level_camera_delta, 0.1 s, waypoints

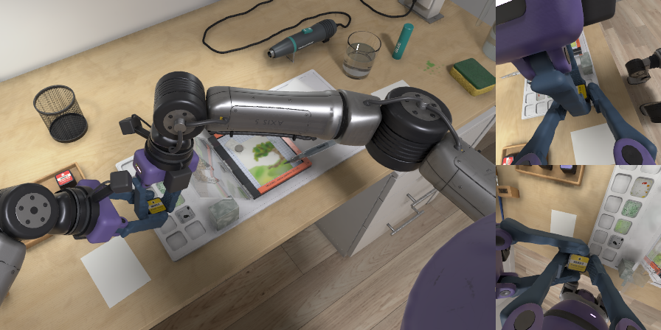R -137 597 329, -28 94 -20, 78 34 53, 31. L -144 597 323, 59 69 41, 57 0 -82, 32. Camera 726, 2 82 57, 100 -3 0

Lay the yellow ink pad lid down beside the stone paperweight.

R501496501501500499488 L500500500500500500497
